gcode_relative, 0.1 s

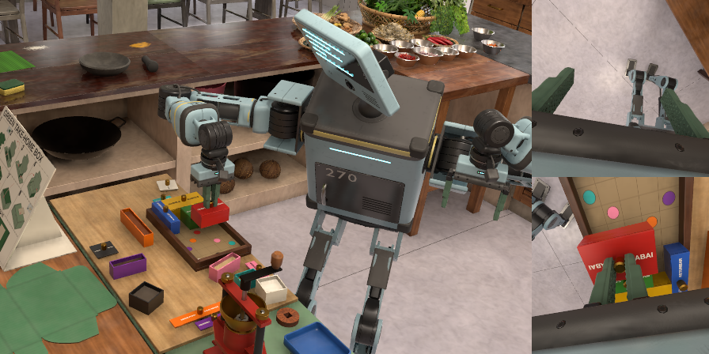R 350 -359 922, -1 -1 -100, 81 -59 0, 13. L 355 306 1104, 1 0 -100, 0 -100 0, 110. Base. Camera 1802 228 1875, -84 -25 -48, -33 94 9

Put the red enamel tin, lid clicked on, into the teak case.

T1 G91 G1 X0.1 Y-0.1 Z-7.0 A0.0 B0.0 C0.0 S0.4
